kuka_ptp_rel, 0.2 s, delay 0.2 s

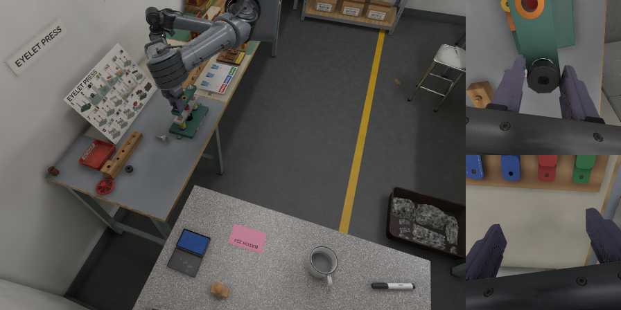R joints 18 -7 -7 91 -13 -111 21, 517 -138 935, 0 0 -100, 0 100 0, 94. L joints 105 62 -127 132 -68 -10 -150, 328 298 986, 0 0 -100, -82 57 0, 42. Torso joints 513. Base. Camera -63 1172 1919, 9 -55 -83, -99 -12 -4

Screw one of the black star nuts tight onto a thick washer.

R: PTP_REL {A1 0.01, A2 0.04, A3 0.01, A4 -0.11, A5 -0.01, A6 0.12, A7 -0.01}
L: PTP_REL {A1 -0.38, A2 -0.22, A3 0.29, A4 -0.09, A5 -0.22, A6 -0.17, A7 23.15}
L: GRIP(42.0)
SET_torso({t1 0.8})
